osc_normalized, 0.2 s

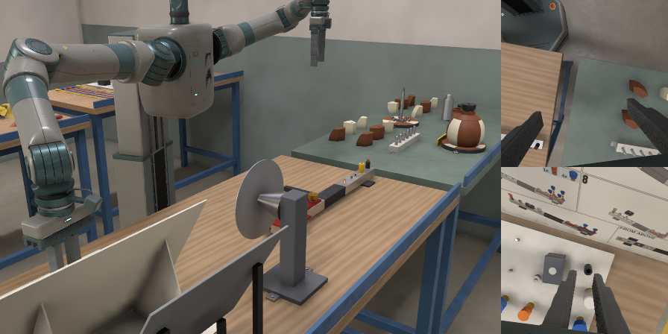R 212 -887 89, 0 1 -100, -18 -98 -1, 25. L 447 375 371, 0 0 -100, 0 100 0, 128. Base. Camera 830 -1605 648, -30 89 -33, 95 31 -1

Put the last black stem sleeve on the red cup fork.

[-0.003, -0.012, -0.055, 0.000, 0.003, 0.005, 0.61, 0.000, 0.000, 0.000, 0.000, 0.000, 0.000, -1.00, 0.000, 0.000, 0.000]
